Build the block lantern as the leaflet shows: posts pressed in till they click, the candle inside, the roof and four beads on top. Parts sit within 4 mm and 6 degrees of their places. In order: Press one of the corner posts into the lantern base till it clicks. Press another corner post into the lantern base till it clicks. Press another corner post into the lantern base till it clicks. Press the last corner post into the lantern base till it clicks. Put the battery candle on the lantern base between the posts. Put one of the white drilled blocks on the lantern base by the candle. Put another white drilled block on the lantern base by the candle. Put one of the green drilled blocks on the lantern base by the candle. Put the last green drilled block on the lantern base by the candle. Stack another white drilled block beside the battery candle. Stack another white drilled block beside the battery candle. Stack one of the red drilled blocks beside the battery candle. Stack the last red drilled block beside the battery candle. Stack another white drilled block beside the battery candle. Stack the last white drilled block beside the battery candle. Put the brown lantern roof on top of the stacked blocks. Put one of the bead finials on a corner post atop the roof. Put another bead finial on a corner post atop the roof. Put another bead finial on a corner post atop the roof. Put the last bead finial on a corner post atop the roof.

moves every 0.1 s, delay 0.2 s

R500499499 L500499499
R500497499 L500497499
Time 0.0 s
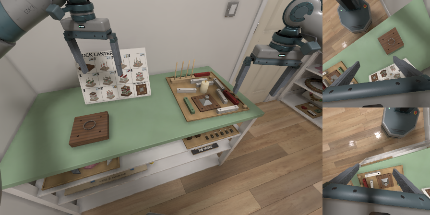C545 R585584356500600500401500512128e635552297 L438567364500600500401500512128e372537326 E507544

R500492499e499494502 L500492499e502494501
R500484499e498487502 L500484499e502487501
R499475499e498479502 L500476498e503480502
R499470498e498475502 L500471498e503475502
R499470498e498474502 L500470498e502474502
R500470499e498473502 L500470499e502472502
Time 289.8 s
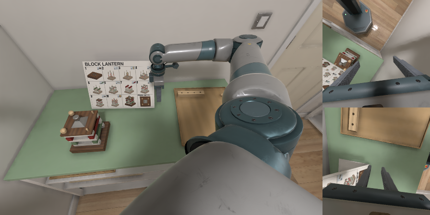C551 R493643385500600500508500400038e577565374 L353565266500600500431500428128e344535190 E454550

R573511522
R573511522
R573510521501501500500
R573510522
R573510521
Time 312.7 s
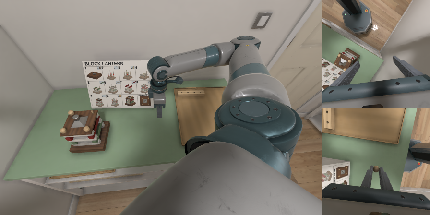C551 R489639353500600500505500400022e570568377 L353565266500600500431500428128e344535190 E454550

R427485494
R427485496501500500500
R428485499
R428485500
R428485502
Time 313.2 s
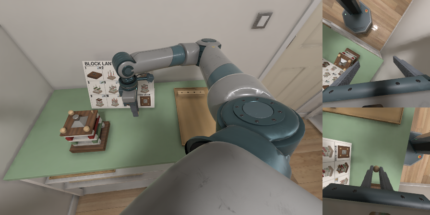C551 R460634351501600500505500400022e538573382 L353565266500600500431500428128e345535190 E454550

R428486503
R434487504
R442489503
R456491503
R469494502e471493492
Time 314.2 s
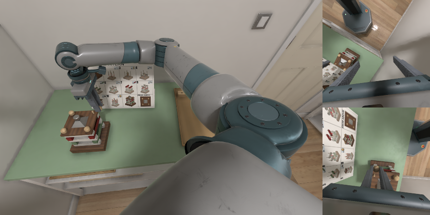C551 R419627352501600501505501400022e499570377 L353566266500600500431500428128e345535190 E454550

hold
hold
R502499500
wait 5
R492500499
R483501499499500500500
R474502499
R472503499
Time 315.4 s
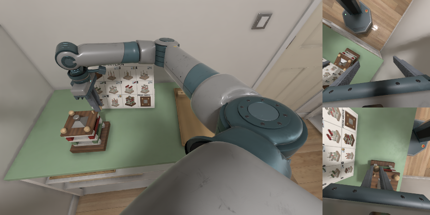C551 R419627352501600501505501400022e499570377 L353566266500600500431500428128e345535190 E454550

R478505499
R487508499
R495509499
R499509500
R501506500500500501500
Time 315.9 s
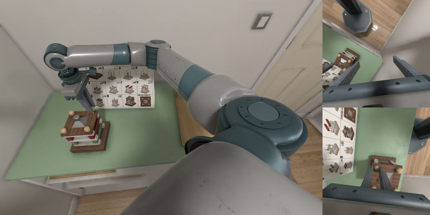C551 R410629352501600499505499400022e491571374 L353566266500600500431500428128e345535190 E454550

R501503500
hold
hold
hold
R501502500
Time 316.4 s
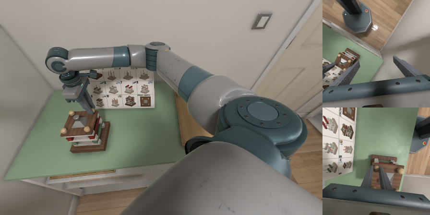C551 R409631352500600500505500400022e491572374 L353566266500600500431500428128e345535190 E454550

R501505500
R501507499
R501507499
R501505499
hold
R501501500
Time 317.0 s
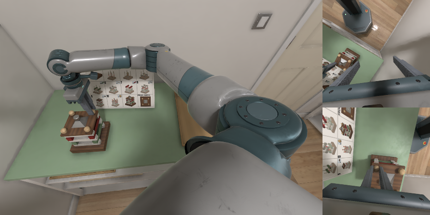C551 R409634352500600500505499400022e491573373 L353566266500600500431500428128e345535190 E454550

hold
hold
R501501500500500500515
R501501500500500500509
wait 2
R501493499
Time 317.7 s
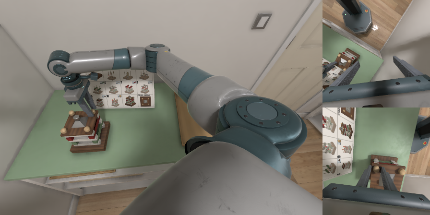C551 R409634352501600500505500400031e491574373 L353566266500600500431500428128e345535190 E454550

R501483500
R507471501
R517462503
R532460505500500500529
R548465509
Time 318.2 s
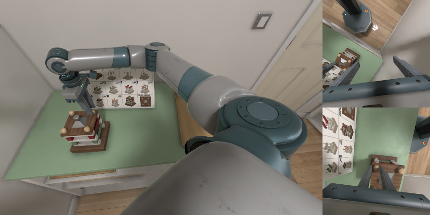C551 R409631352500600500505500400031e491572374 L353566266500600500431500428128e345535190 E454550

R561472511e552486519
R568477513e561485519
R568479513e563477517
R564480512e560478513
R554484509e552481509
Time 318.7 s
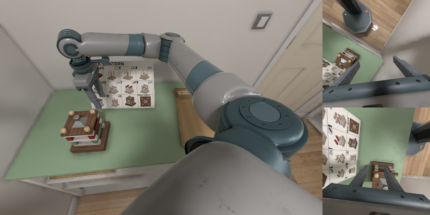C551 R426618356500600500505500400060e506565380 L353566266500600500431500428128e345535190 E454550

R542487507
R528492504
R516495502
hold
hold
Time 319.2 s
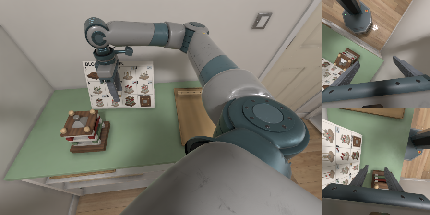C551 R446612360500600500505500400060e526558384 L353565266500600500431500428128e344535190 E454550

hold
hold
hold
hold
hold
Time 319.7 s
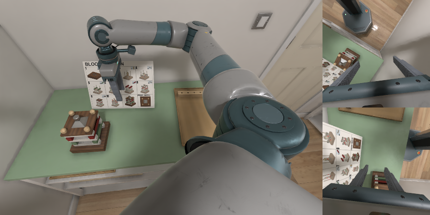C551 R447611360500600500505500400060e528558384 L353566266500600500431500428128e345535190 E454550

hold
hold
hold
hold
hold
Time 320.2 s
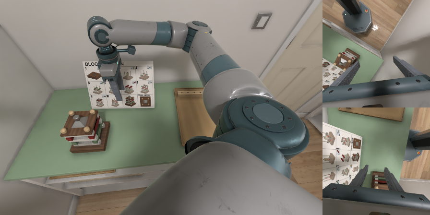C551 R447611360500600500505500400060e527558384 L353566266500600500431500428128e345535190 E454550

done
